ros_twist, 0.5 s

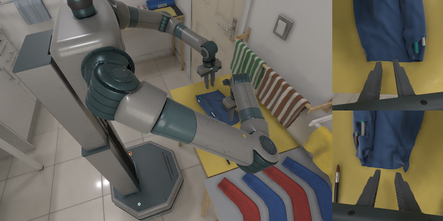R 581 -111 839, 12 0 -99, 99 4 12, 33. L 567 156 839, 11 0 -99, -99 -8 -11, 25. Base. Camera 132 -585 1641, 12 63 -77, 95 -30 -9

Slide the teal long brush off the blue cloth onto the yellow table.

right_twist: {linear: {x: -0.092, y: -0.001, z: 0.005}, angular: {x: -0.02, y: 0.15, z: 0.05}}
right_gripper: {position: 0.039}
left_twist: {linear: {x: -0.091, y: -0.020, z: 0.005}, angular: {x: 0.00, y: 0.13, z: 0.00}}
left_gripper: {position: 0.018}
cmd_vel: {linear: {x: 0.000, y: 0.000}, angular: {z: 0.000}}
